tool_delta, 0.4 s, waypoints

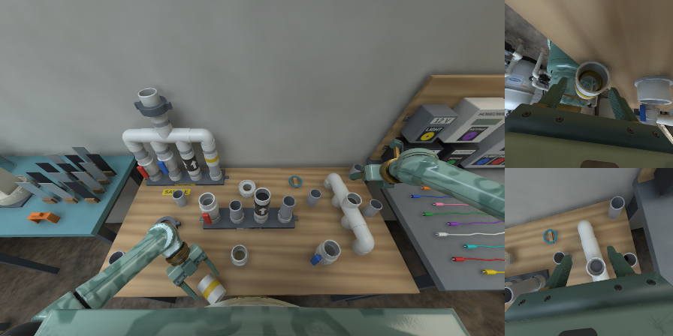R 399 514 389, -2 86 51, 100 2 1, 66. L -152 686 88, 54 70 -47, 66 -1 75, 76. Base. Head 0 50. Camera 1457, 0 77 64, 100 0 0

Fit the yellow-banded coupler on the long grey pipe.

R500500500 L518499517500501500500 B500500500
